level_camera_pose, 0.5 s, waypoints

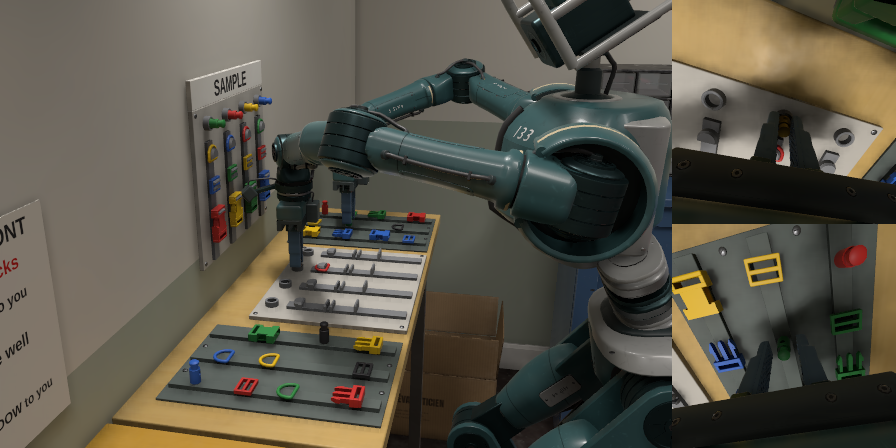R 25 474 1454, 1 100 0, 21 0 98, 29. L -79 477 1205, 1 100 0, 12 0 99, 14. Base. Camera 503, 0 32 95, 100 1 0
R506618614501600500521500598029 L480619551501600500512500599014 B500500500

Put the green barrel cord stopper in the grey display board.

R506618614501600500521500598006 L480619551501600500513500599027
